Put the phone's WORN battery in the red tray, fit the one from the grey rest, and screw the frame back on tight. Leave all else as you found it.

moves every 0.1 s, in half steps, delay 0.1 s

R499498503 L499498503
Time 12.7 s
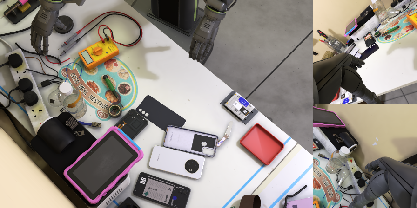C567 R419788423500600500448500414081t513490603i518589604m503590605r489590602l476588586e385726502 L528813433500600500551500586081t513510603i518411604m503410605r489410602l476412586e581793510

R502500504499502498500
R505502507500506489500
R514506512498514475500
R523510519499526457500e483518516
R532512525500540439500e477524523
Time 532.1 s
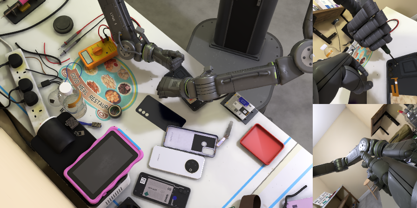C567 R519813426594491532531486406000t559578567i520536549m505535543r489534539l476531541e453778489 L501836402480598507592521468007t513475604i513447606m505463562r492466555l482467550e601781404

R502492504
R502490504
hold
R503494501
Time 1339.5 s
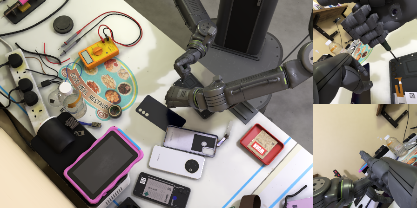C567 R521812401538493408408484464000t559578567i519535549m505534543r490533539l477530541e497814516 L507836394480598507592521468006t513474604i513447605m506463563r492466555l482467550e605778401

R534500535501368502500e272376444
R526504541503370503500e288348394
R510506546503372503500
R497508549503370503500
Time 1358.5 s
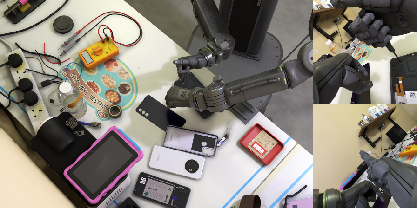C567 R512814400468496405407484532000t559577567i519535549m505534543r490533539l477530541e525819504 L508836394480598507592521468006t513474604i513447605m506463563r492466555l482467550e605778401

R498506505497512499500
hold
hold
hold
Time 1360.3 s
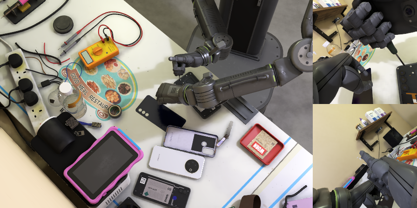C567 R507812402474495404405484526000t559578567i519535549m505534543r490533539l477530541e521818509 L497836399480598507592521468006t513474604i513447605m506463563r492466555l482467550e594778405

R449498532498426501500e354468596 L418498543
R450498536500422500500e332446586 L418498543
R451498538500422500500e321424571 L423498539
R448498541500422500500e317402551 L446498527
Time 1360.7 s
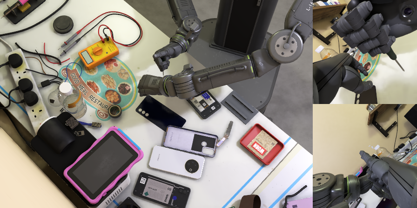C567 R499812408519494402403484482000t559578567i519535549m505534543r490533539l477530541e494811525 L482836406481598507592521468006t513474604i513447605m506463563r492466555l482467550e580778412

R450500541500428500500e328388529
R459506532503448501500
R474512520
R488514507
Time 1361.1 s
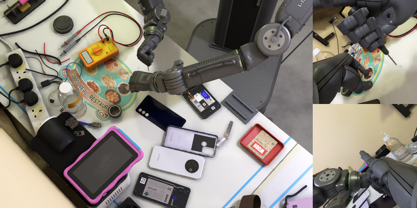C567 R492813414550495414414485451000t559578567i519535549m505534543r490533539l477530541e471795529 L479836408481598507592521468006t513474604i513447605m506463563r492466555l482467550e576777414

R497512503
R501508502 L503498503
hold
hold
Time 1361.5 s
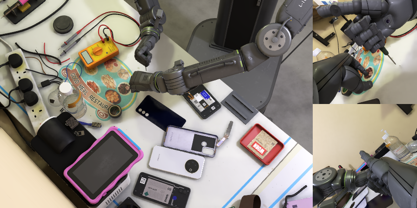C567 R492815414551495414415484450000t559578567i519535549m505534543r490533539l477530541e470795528 L479836408480598507592521468006t513474604i513447605m506463563r492466555l482467550e576777414

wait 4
R504498500
hold
hold
hold
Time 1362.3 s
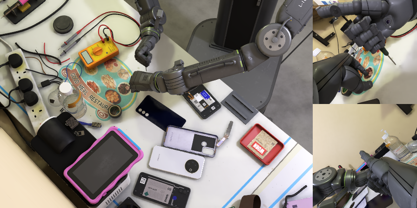C567 R492815414551495414415484451000t559578567i519535549m505534543r490533539l477530541e471795528 L479836408480598507592521468006t513474604i513447605m506463563r492466555l482467550e577777414

R503500501
R503504501
R503504503
R505504502
R506502504
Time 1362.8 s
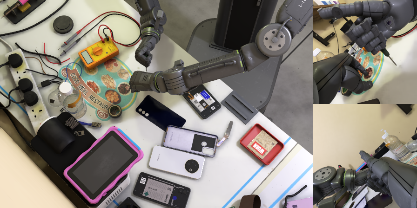C567 R492815414551495414415484450000t559578567i519535549m505534543r490533539l477530541e471795528 L479836408480598507592521468006t513474604i513447605m506463563r492466555l482467550e577777414

hold
R505500502
R505498502
hold
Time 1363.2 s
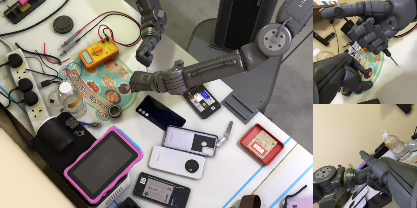C567 R493816414551495414415484451000t559578567i519535549m505534543r490533539l477530541e471796528 L479836408480598507592521468006t513474604i513447605m506463563r492466555l482467550e577777414

hold
R503496501
R503492501
R503488501
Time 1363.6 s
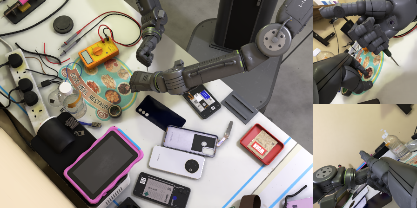C567 R493815414551495414415484451000t559578567i519535549m505534543r490533539l477530541e471796528 L479836408480598507592521468006t513474604i513447605m506463563r492466555l482467550e577777414

R503486501
R501484502
R503484501
R503488503
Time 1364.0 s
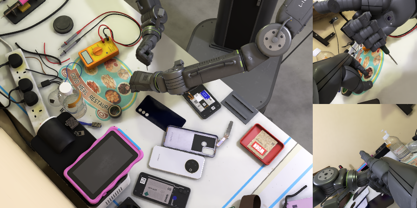C567 R493813414551495414415484450000t559578567i519535549m505534543r490533539l477530541e471795529 L479836408480598507592521468006t513474604i513447605m506463563r492466555l482467550e577777414

hold
hold
hold
hold
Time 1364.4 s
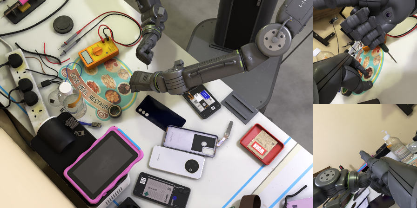C567 R493812415551495414415484450000t559578567i519535549m505534543r490533539l477530541e471795529 L479836408480598507592521468006t513474604i513447605m506463563r492466555l482467550e577777414

hold
hold
R509490496 L530498488
R521484493498496501500 L559498475
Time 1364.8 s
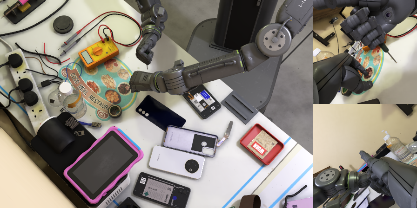C567 R493812415551495414415484451000t559578567i519535549m505534543r490533539l477530541e471795529 L480836407480598507592521468006t513474604i513447605m506463563r492466555l482467550e578777414

R537482491498480501500 L580498464
R553486493500460500500 L589498463e585502454
R561492496500440500500 L589498463e583500461
R564498502500428500500 L587500464e579498467
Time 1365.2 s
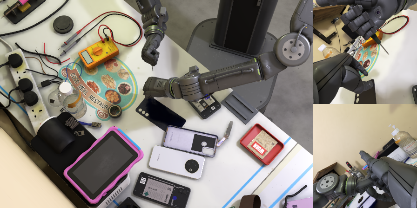C567 R501810413566494425425484435000t559578567i519535549m505534543r490533539l477530541e466792525 L494836401480598506592521468006t513474604i513447605m506463563r492466555l482467550e592778405

R562500504500420500500 L586500462
R561500505501418502500 L580500464
R557500506501418502500 L559498475
R554500510502416504500
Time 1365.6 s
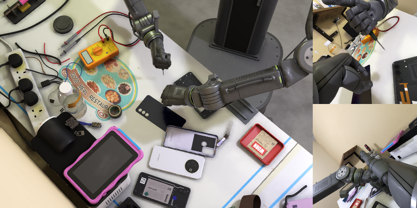C567 R513809414593493463462483409000t559578567i519535549m505534543r490533539l477530541e455783510 L507836394480598507592521468006t513474604i513447605m506463563r492466555l482467550e605778402

R550502510502416504500
R547502508502416504500
R546502507502416504500
R544500506502420504500
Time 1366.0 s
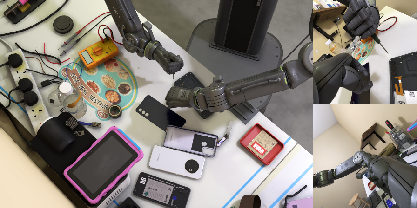C567 R521810417599493510509483402000t559578567i519535549m505534543r490533539l477530541e454780493 L508836394480598507592521468006t513474604i513447605m506463563r492466555l482467550e606778401

R536506502502442504500
R526510500
R515512500
R507510501
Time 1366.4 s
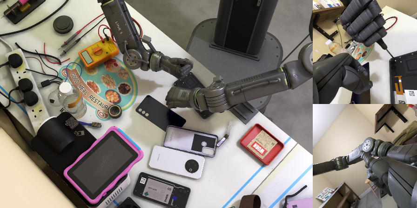C567 R526811418594494535533484407000t559578567i519535549m505534543r490533539l477530541e456780482 L508836394480598507592521468006t513474604i513447605m506463563r492466555l482467550e606778401

hold
hold
hold
R503500501
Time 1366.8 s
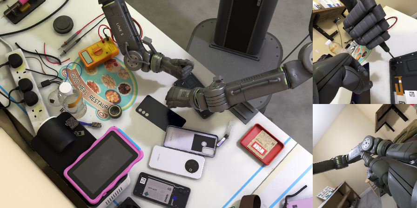C567 R526812418594494535534484407000t559578567i519535549m505534543r490533539l477530541e457780482 L508836394480598507592521468006t513474604i513447605m506463563r492466555l482467550e606778401

hold
hold
hold
hold
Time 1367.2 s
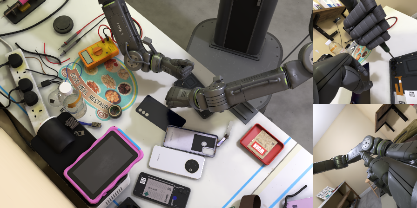C567 R526812418594494535534484407000t559578567i519535549m505534543r490533539l477530541e457781482 L508836394480598507592521468006t513474604i513447605m506463563r492466555l482467550e606778401

hold
hold
hold
hold
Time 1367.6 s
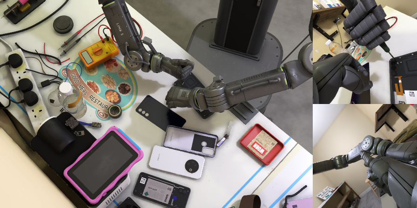C567 R526812418594494535534484407000t559578567i519535549m505534543r490533539l477530541e457781482 L508836394480598507592521468006t513474604i513447605m506463563r492466555l482467550e606778401

hold
hold
hold
hold
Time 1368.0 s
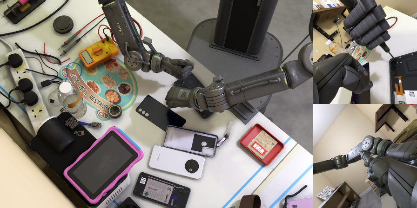C567 R526812418594494535534484407000t559578567i519535549m505534543r490533539l477530541e457781482 L508836394480598507592521468006t513474604i513447605m506463563r492466555l482467550e606778401

hold
hold
hold
R503502501
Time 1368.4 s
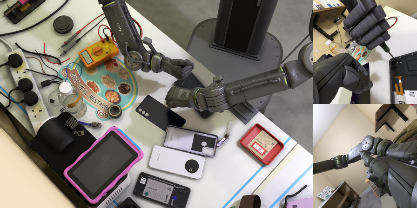C567 R526812418594494535534484407000t559578567i519535549m505534543r490533539l477530541e457781482 L508836394480598507592521468006t513474604i513447605m506463563r492466555l482467550e606778401

R503506501
R503506501
R503504501
R503502501
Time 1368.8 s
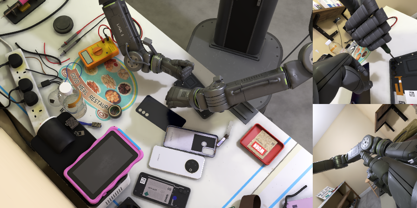C567 R526813418594494535534484407000t559578567i519535549m505534543r490533539l477530541e457781482 L508836394480598507592521468006t513474604i513447605m506463563r492466555l482467550e606778401

R503502501
hold
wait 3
R501496502
R501494502
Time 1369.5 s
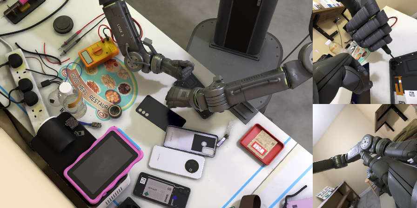C567 R526814418594495535534484407000t559578567i519535549m505534543r490533539l477530541e457781482 L508836394480598507592521468006t513474604i513447605m506463563r492466555l482467550e606778401

R503492501
hold
R503496501
hold
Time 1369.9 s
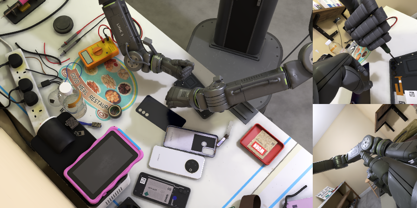C567 R526813418594495535534484407000t559578567i519535549m505534543r490533539l477530541e457781482 L508836394480598507592521468006t513474604i513447605m506463563r492466555l482467550e606778401

hold
R503500501
R503502501
R503506501
R503506501
hold
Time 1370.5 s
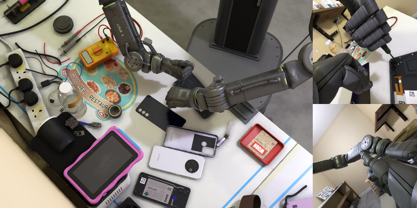C567 R526814418594494535534484407000t559578567i519535549m505534543r490533539l477530541e457781482 L508836394480598507592521468006t513474604i513447605m506463563r492466555l482467550e606778401

hold
hold
Re498490486
Re495480478
Re495472467
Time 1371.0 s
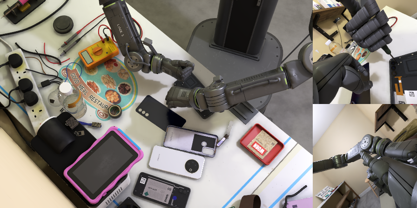C567 R526814418594495535534484407000t559578567i519535549m505534543r490533539l477530541e457780480 L508836394480598507592521468006t513474604i513447605m506463563r492466555l482467550e606778401

Re497474471
R501502502
R501504502
R502504499502510499500
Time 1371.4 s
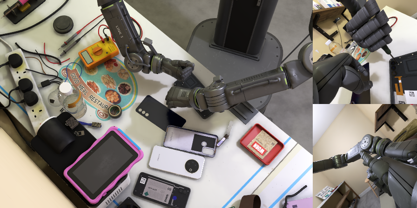C567 R526814418594495535534484407000t559578567i519535549m505534543r490533539l477530541e456776477 L508836394480598507592521468006t513474604i513447605m506463563r492466555l482467550e606778401

R502504495502520499500
R505504491501532497500
R506504489501540497500
R505504487501544497500
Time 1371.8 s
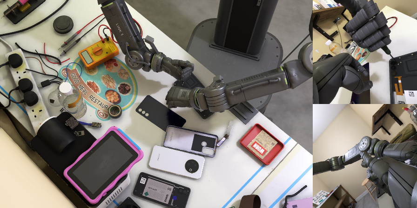C567 R527814416597495523522483404000t559578567i519536549m505534544r490533539l477530541e455778482 L508836394480598507592521468006t513474604i513447605m506463563r492466555l482467550e606778401

R505504485502546499500
R503502486501548497500
R503504486501548497500
R501504487501548497500
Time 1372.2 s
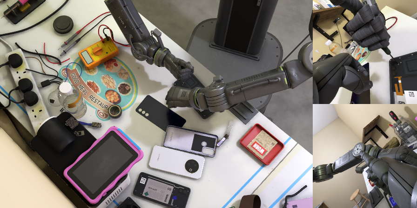C567 R528814413600495496495484401000t559578567i519536549m505534544r490533539l477530541e455782491 L508836394480598507592521468006t513474604i513447605m506463563r492466555l482467550e606778401

R500502485501548497500
R500502485499550498500e528548551
R498502486499550498500e537552552
R496504486499548498500e547558554
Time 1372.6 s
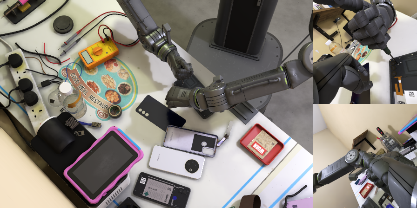C567 R527814409595495468468483407000t559578567i519536549m505534543r490533539l477530541e459789500 L508836394480598507592521468006t513474604i513447605m506463563r492466555l482467550e606778401

R496502486501548497500e558562556
R495502487499548498500
R494502485499550498500
R492502486499550498500
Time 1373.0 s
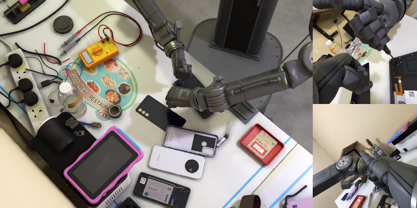C567 R526814405582495443443483419000t559578567i519536549m505534543r490533539l477530541e470799509 L508836394480598507592521468006t513474604i513447605m506463563r492466555l482467550e605778401

R491502489499550498500
R491502489499550498500
R489504489500550500500
R489504489502550499500e585542512
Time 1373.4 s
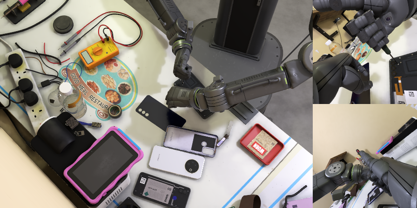C567 R524814402563495422423483439000t559578567i519535549m505534543r490533539l477530541e485809516 L508836394480598507592521468006t513474604i513447605m506463563r492466555l482467550e605778401

R488504492499550498500e581536503
R488502492499548498500
R486502493499548498500
R486502493499550498500
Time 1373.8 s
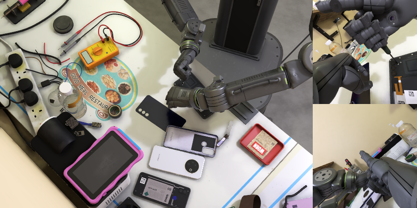C567 R521814400539495408409484463000t559578567i519535549m505534543r490533539l477530541e499814516 L508836394480598507592521468006t513474604i513447605m506463563r492466555l482467550e605778401

R485502495499550498500
R486502497499550498500e568516471
R484502498499550498500e559512464
R484502498497550499500e552510459
